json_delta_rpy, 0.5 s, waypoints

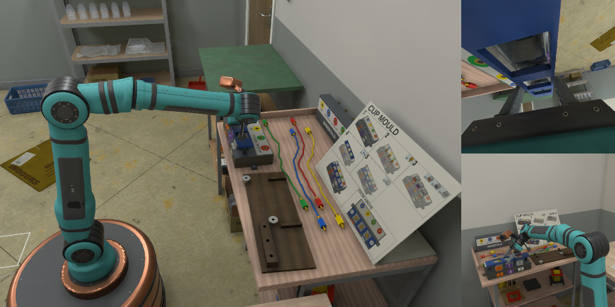R 620 390 963, -19 66 -72, -96 -27 0, 59. Camera 706 -725 1671, -8 79 -61, 99 10 0

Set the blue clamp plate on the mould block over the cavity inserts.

{"arm": {"position": {"x": 0.0, "y": 0.0, "z": -16.0}, "rotation": {"roll": -0.1, "pitch": 0.0, "yaw": -0.4}, "grip": 0.45}}
